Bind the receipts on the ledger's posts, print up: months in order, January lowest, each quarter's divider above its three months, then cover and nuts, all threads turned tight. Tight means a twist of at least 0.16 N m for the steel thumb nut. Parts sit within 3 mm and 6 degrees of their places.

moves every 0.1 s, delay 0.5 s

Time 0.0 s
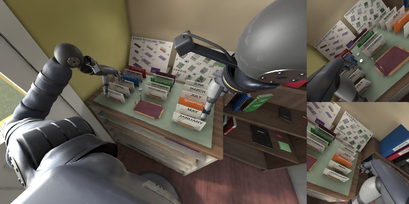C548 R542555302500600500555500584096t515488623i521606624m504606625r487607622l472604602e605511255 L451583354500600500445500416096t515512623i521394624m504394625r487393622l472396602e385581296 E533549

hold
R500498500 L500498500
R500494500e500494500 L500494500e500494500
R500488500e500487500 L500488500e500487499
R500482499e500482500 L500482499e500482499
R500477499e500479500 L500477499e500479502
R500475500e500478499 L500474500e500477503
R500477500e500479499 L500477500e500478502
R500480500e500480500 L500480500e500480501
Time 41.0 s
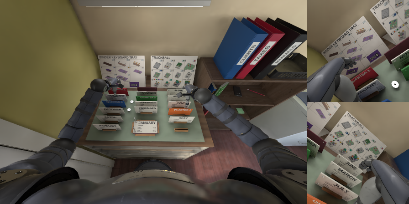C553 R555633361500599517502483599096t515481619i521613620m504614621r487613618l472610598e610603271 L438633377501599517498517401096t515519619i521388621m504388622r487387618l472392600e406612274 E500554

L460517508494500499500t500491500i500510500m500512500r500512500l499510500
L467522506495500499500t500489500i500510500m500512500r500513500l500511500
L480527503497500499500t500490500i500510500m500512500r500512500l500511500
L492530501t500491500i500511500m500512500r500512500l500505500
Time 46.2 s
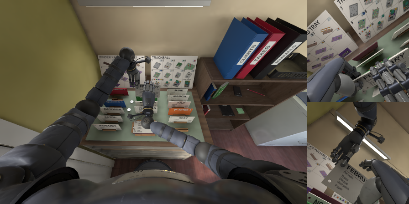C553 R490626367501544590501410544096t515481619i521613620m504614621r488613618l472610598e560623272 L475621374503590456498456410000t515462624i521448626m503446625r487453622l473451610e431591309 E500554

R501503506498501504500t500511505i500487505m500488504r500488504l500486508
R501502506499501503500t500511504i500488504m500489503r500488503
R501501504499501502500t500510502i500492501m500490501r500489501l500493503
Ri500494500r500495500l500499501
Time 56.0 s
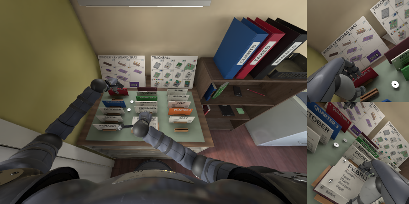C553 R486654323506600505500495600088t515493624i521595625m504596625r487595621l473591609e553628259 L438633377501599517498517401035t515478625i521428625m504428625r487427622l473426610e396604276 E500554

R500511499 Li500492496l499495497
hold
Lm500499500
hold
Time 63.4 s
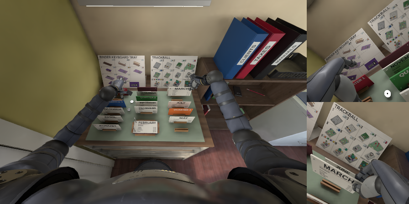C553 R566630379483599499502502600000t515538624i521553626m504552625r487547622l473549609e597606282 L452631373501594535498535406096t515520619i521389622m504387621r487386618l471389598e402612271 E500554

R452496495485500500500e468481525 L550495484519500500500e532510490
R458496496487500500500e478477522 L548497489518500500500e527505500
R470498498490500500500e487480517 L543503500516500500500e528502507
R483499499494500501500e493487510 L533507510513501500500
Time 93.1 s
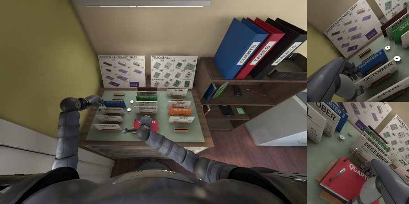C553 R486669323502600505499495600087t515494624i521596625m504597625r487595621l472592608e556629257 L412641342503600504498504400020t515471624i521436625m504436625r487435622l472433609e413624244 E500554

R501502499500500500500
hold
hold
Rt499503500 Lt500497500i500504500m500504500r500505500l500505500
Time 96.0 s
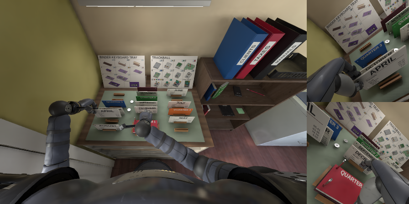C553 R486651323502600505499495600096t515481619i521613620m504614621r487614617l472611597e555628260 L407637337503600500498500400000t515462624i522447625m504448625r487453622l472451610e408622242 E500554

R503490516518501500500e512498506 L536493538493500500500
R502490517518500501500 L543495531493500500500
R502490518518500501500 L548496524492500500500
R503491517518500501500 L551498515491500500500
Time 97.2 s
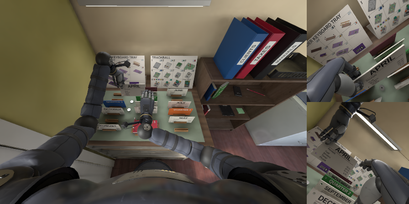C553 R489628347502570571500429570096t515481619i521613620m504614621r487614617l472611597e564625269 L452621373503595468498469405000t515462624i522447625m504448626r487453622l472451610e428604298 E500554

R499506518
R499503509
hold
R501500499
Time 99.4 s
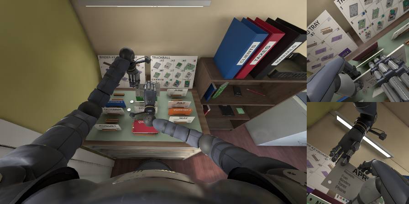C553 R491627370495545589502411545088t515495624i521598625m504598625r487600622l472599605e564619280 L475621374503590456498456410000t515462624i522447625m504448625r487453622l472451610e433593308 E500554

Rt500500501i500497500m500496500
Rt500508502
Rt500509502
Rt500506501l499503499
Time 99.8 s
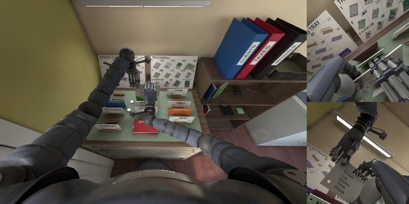C553 R490627371495545589502411545094t515488622i521597625m504597625r487593621l473594607e564619280 L475621374503590456498456410000t516462624i522447625m504448625r487453622l472451610e433593308 E500554

Rt500504501i500497500r500495500l499499500
L500500500
Rm500498500r501500500
Rm500499500r501500500
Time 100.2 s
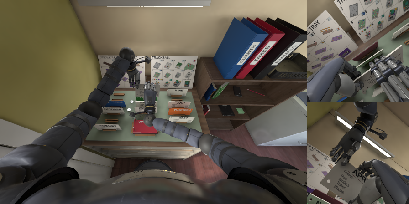C553 R490627371495545589502411545088t515491624i521594625m504593625r487593621l473591609e564619280 L475621374503590456498456410000t516462624i522447625m504448625r487453622l472451610e433593308 E500554

hold
hold
Lt500492498i499505498m500502499
Lt500498500i500501500m500501500
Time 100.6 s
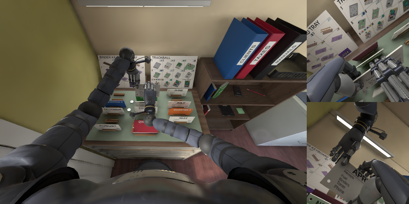C553 R490628371495545589502411545087t515491624i521593625m504593625r487591621l473587610e564619280 L475621374503590456498456410000t516462624i522447625m504448625r487453622l472451610e433593308 E500554

Lt500501500i500499500m500499500r500499500l500499500e495497502
Lt500502500i500498500m500498500r500497500l500497500
Lt500503499i500497499m500496499r500496500l500496500
Lt500505500i500493500m500493500r500492500l500494500
Lt500508500i500491500m500490500r500487500l500487500
hold
Lt500502500r500491500l500494500
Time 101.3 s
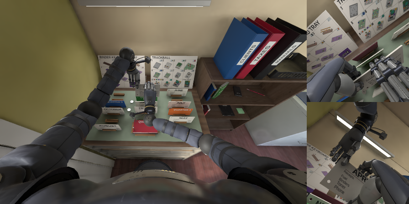C553 R490627371495545589502411545087t515491624i521593625m504593625r488592621l473586610e564619280 L475621374503590456498456410002t516463624i522446626m503447625r487453622l472451610e432592308 E500554

Ll500495500
hold
L500499500t499500500
L500497501e495494503
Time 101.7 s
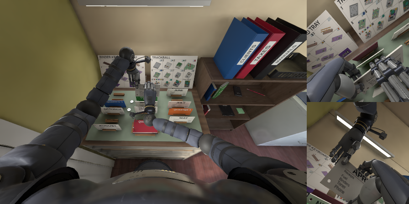C553 R490627371495545589502411545087t515491624i521593625m504593625r488592621l473586610e564619280 L474620374503590456498456410014t516469624i521440625m503440625r487444622l472443610e432592309 E500554

L500492504e493487506
R500500499499500500500 L496487507502500500500e492485507
R499501496496499500500 L488485509505500500500e487490503
R499502491493500499500 L480488508509500500500
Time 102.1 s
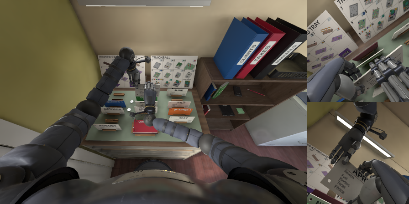C553 R490627371495545589502411545087t515491624i521593625m504593625r488592621l473587610e564619280 L475621374503590456498456410020t516471624i521436625m503436625r487435622l472434610e432592309 E500554

R498504485488501498500e503503494 L472502503514500501500
R497506480484500498500 L467515498516500501500
R496507478482500498500 L465520495517500500500e466526467
R497508479481500497500 L465520495517500500500e468526463
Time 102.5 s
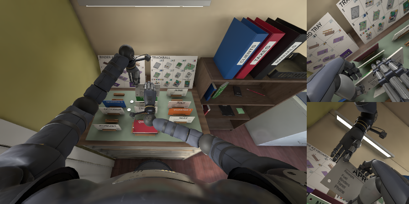C553 R490628370495546589502411546087t515491624i521593625m504593625r488592621l473587610e564619280 L474618375503590457498457410020t515471624i521436625m503436625r487435622l472433610e429588310 E500554

R497508479481500497500 L466520496517500501500
R497508479481501497500 L467520497517500501500
R497507480481501498500 L468520496516500501500
R497507480481500498500 L471518496514500501500
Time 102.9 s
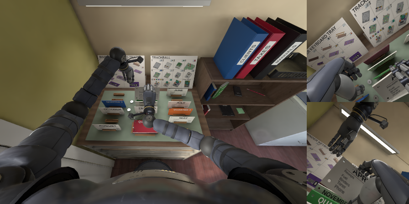C553 R490630364496560580500420560087t515491624i521593625m504593625r488592621l473587610e566621277 L463618378502597475498475403020t515471624i521436625m503436625r487435622l472433610e417591304 E500554

R497508480481500497500e490500501 L479512497510500500500
R498509481481501497500 L488507499506500500500
R498508481482501498500 L495504500
R498510479482501498500
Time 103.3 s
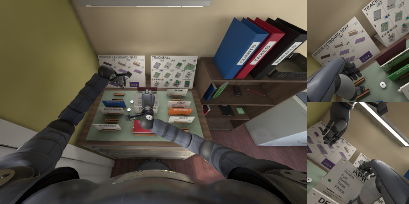C553 R488634354500581559498441581087t515491624i521593625m504593625r488592621l473587610e563622274 L447627378501600501498501400020t515471624i521436625m503436625r487435622l472433610e403601288 E500554

R497515475483500497500
R498519474486500498500
R499518479492500499500
R500513486497501499500
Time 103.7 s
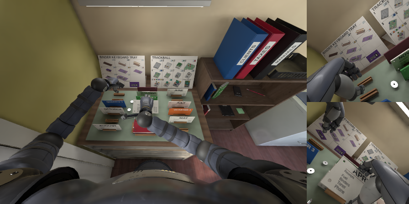C553 R487639344503594533497467594087t515491624i521593625m504593625r488592621l473587610e559623274 L438633377501599517498517401020t515471624i521436625m503436625r487435622l472433610e396604277 E500554

R500507493
R500501499500500500500
L500500500501500500500
hold
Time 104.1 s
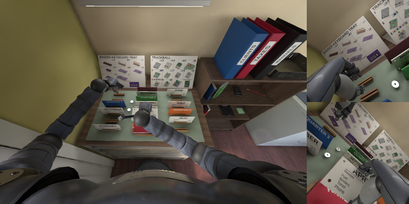C553 R486645333506599509496491600087t515491624i521593625m504593625r488592621l473587610e554624270 L438633377500599517498517401020t515471624i521436625m503436625r487435622l472433610e396604276 E500554

hold
R500500490498500499500e500500500
R500500483497500497500
R500500486498500497500
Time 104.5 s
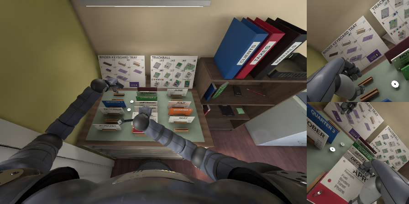C553 R486649329507600506497494600087t515491624i521593625m504593625r488592621l473588610e554625268 L438633377500599517498517401020t515471624i521436625m503436625r487435622l472433610e396604276 E500554

R499502493
R500505498
R500507500
R500508500
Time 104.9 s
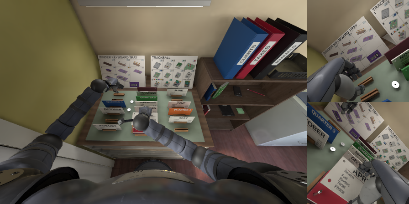C553 R486649327507600505497495600087t515491624i521593625m504593625r488592621l473588610e554625268 L438633377500598518498518402020t515471624i521436625m503436625r487435622l472433610e396604276 E500554

R500508500
hold
hold
R500500500
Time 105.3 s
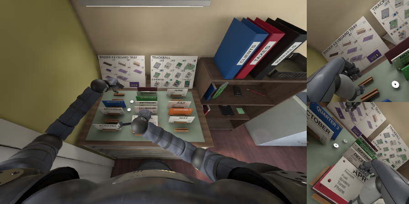C553 R486650324510599503497497600087t515491624i521593625m504593625r488592621l473588609e554626267 L438633377500598518498518402020t515471624i521436625m503436625r487435622l472433610e396604276 E500554

hold
Lt500505500i500495500m501495500r500495500l501495500
R501501500 Lt500513500i500486500m501486500r500487500l501488500
R501503500 Lt500521500i500479500m500481500r500479500l499480500
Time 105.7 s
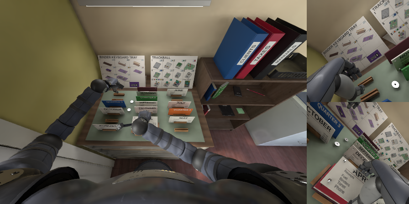C553 R486653323510599503497497600087t515491624i521593625m504593625r488592621l473588609e554626266 L438633377500598518498518402020t515471624i521436625m503436625r487435622l472433610e396604276 E500554

R501509500 Lt500525500i500475500m500476500r501481501l500479498
R500515500500499500500 Lt501524501i500474500m500477501r501479500l500481495
R500522500 Lt500525497i500476496m500474498r500478498l501480490
R500526499 Lt500519494i500482494m500480496r500482497
R500523499 Lt500512495i500489495m500487496r500484495
R500517500 Lr500491497l499495496
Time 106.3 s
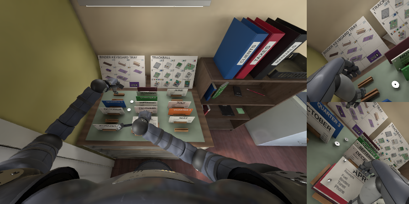C553 R486654324510599503497497600087t515491624i521593625m504593625r488592621l473588609e554626265 L438633377500598518498518402045t515483624i521423626m504423625r487423622l472420610e396604276 E500554

R500510500 Lt502503498i500493496
Lt502502499
hold
Rt501504501i500498501m501499500r499499500 Lt501500500
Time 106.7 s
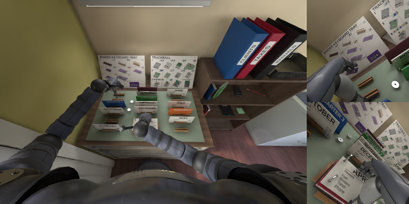C553 R486663323510599503496498600087t515491624i521593625m504593625r488592621l473589609e555627263 L438633377500598518498518402096t515513622i521394624m504393624r488396621l473396602e396604276 E500554

Rt501503501
Rt500501500i500499500m500499500r500499500l500501500 Lt498499500
R500500500t500499500i500501500m499501500r501501500
R500492500t500498500i500502500m499502500r501503500l500502499e501499504 Lt498500500
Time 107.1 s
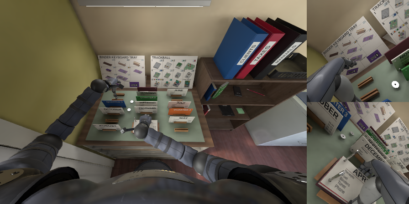C553 R486667324510599503496497600087t515491624i521594625m504593625r488592621l473589609e556627262 L438633377500598518498518402096t517519619i521389622m504387622r488387618l473394601e396604276 E500554

R500481500t500497500i500504500m500504500r500504500l500503499e500498506
R500465500t500496499i500505500m500506500r500506500l500505498e497497508 Ll499496497
R502453500t500491495i500514496m500515498r500513498l500513494e495497511
R509451501t500490494i500515494m500516496r500516496l500516491e499496512
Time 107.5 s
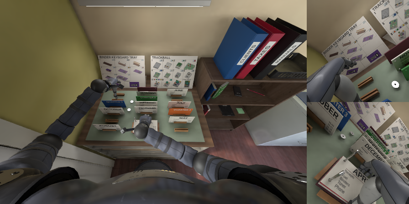C553 R486667324510599503496497600088t515491623i521594625m504593625r487592621l473589609e556627262 L438633377500598518498518402096t516519619i521389622m504387622r488387618l473394601e396604276 E500554

R520458503t500495497i500511496r500513497l499514492
R537476505
R550494505t499501501
R555501506
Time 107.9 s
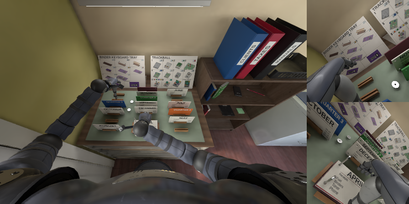C553 R486656323510599503496497600096t515487623i521600625m504599625r488598621l473593608e555627264 L438633377500598518498518402096t515519619i521389622m504387622r488387618l473394601e396604276 E500554

R552501506t501500500e545495491
R539501504t501500500e535494494
R524501503e522495495 Ll499496497
R511500502
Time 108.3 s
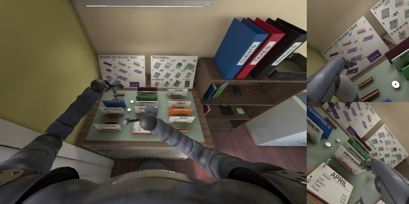C553 R498642325510599503496497600096t515480619i521613620m504613621r488614618l473605602e560625267 L438633377501598518498518402096t515519619i521389622m504387622r488387618l473393601e396604276 E500554

hold
L500500500
Ll499496497
R501500500t500505502i500493503m500496502r500495503l499496503
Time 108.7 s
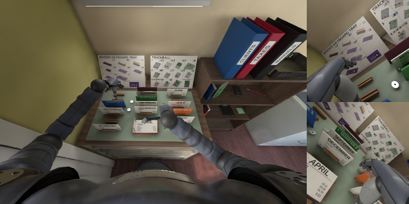C553 R517642327510599503496497600096t516481620i521613621m504613621r488614618l473605601e578624263 L437633377500598518498518402096t515519619i521389622m504387622r488387618l473393600e395604276 E500554

R507500500500501501500t499513505i500486505m500488504r500487504l499490506
R516500501499501503500i500487504r500487503
R531500503499501505500t500509503i500491502m500490502r500489501l500492504
R543499504499501507500t500507501i500490501m500488501r500488500l500492503
R550499505499501508500i500488500m500488500r500488500l500491502
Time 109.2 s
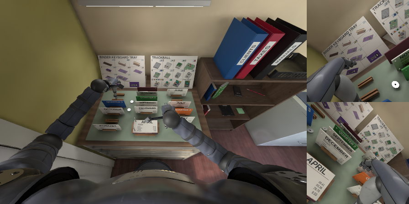C553 R519642327510599503496497600096t516481620i521613621m504613621r488614618l473605601e581623263 L438633377500598518498518402096t515519619i521388622m504387622r488387618l472391599e396604276 E500554

R552499505500502509500t500506500i500489500m500488500r500488500l500489501e548476478
R552499505500502509500t500510500i500490500m500488500r500488500l500487500e547471477
R551499505499502508500t500511500i500488500m500488500r500488500l500488500e542468477
R549503505499502508500t500510500i500489500m500488500r500488500l500488500
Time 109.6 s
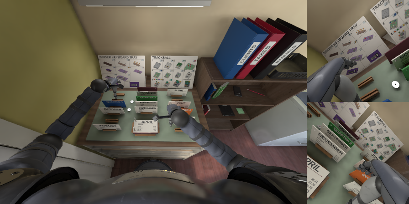C553 R529642328505600502497498600090t515494625i521598625m504600625r488598622l472594607e588622259 L438633377501598518498518402096t515519619i521388622m504387622r488387618l472390599e396604276 E500554

R544509505500501507500t500510500i500488500m500488500r500488500l500494500
R528520503500501504500t500510500i500488500m500488500r500488500l500495500
R512529501t500510500i500494500m500493500r500495500l500496500
R502527500t500511500i500494500m500494500r500496500
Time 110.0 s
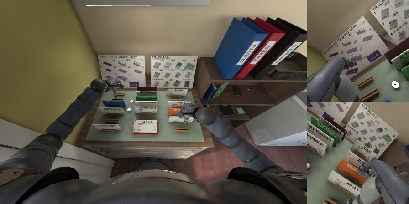C553 R551642330491600501500499600065t515504625i521584626m504584625r488582622l472579609e608611249 L438633377500598518498518402096t515519619i521388622m504387622r488387618l472390599e396604276 E500554

R499519500500500500500t500512500
R499510500t500504499i500495499m500497499
Rt500504500i500499500m500499500
Rt500503500
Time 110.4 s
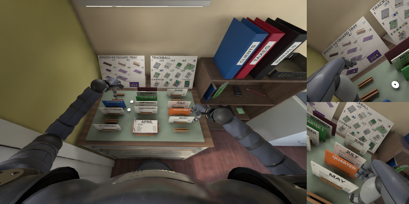C553 R566648332483599500502500600038t515516625i521568626m504569626r488567622l472570609e620601241 L437633377500598518498518402096t515519619i521388622m504387622r488387618l472390599e395604276 E500554

Rt500503500
Rt500504500i500495500m500496500r500495500l500496500
Rt500506500i500494500m500494500l500495500
Ri500493500r500494500l500495500
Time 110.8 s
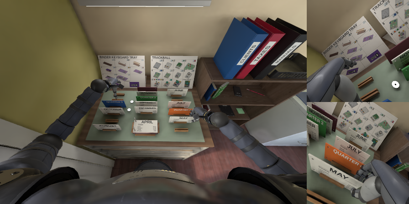C553 R567655332483598500502500600022t515526624i521563625m504565625r488565622l472567609e618603239 L438633377500598518498518402096t515519619i521388622m504387622r488387618l472390599e396604276 E500554

Rt500506500i500493500m500494500r500494500l500495500
Rt500505500i500493500m500494500r500495500l500495500
Rt500505500i500494500m500494500r500494500l500495500
R500499500t500506499i500496499m500494499r500495500l500495500
